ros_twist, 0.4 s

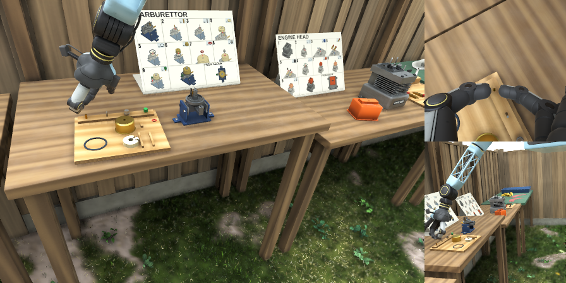R 793 -57 64, 21 41 -89, 89 -45 0, 12, tips 0 -19 158, 30 124 157, 0 16 160, -30 124 157. Camera -36 -156 503, 76 -30 -58, -31 -95 9

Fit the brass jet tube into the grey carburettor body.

twist: {linear: {x: -0.001, y: -0.004, z: -0.009}, angular: {x: 0.00, y: 0.00, z: 0.00}}
gripper: {position: 0.012}
thumb: {thumb_x: 0.000, thumb_y: 0.000, thumb_z: 0.000}
index: {index_x: 0.000, index_y: 0.000, index_z: 0.000}
middle: {middle_x: 0.000, middle_y: 0.000, middle_z: 0.000}
ring: {ring_x: 0.000, ring_y: 0.000, ring_z: 0.000}
